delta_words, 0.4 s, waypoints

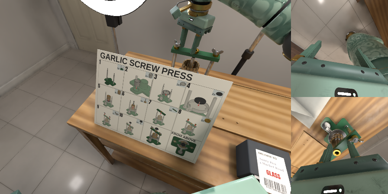R 166 274 472, 0 100 1, -60 -1 80, 46. L -376 647 -62, 0 100 0, 97 0 23, 110. Base. Camera 1303, 0 78 63, 100 0 0

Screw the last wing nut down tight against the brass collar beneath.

R left 32 up 1 away 12 ccw 18 close 1 L right 0 B500500500
